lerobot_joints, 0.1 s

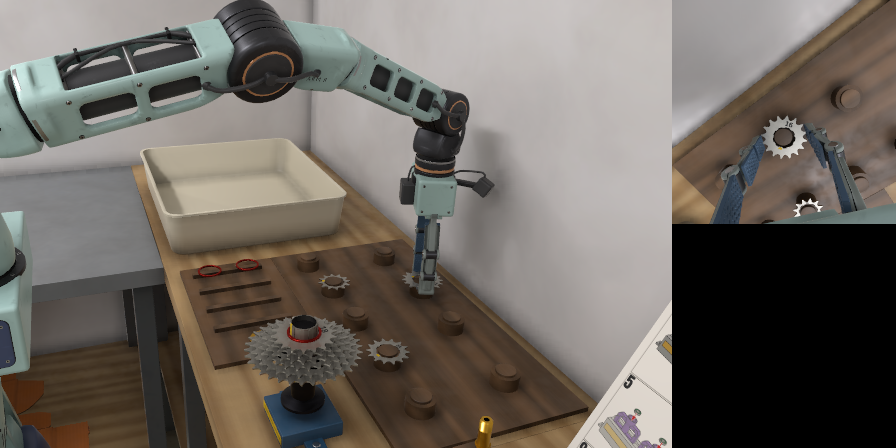R joints 3 72 29 48 -29 66 41, 700 97 51, 0 1 -100, -37 -93 -1, 67. Torso joints 435. Base. Camera 171 -753 574, 36 84 -41, 93 -38 3
{"j1.pos": 2.9, "j2.pos": 71.6, "j3.pos": 28.6, "j4.pos": 47.6, "j5.pos": -29.4, "j6.pos": 66.1, "j7.pos": 41.4, "grip.pos": 49, "t1.pos": 435.3, "forward.pos": 0.0, "left.pos": 0.0, "turn_left.pos": 0.0}

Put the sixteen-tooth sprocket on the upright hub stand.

{"j1.pos": 6.6, "j2.pos": 65.2, "j3.pos": 30.0, "j4.pos": 58.1, "j5.pos": -30.7, "j6.pos": 63.0, "j7.pos": 39.4, "grip.pos": 44, "t1.pos": 435.8, "forward.pos": 0.0, "left.pos": -0.2, "turn_left.pos": 0.0}
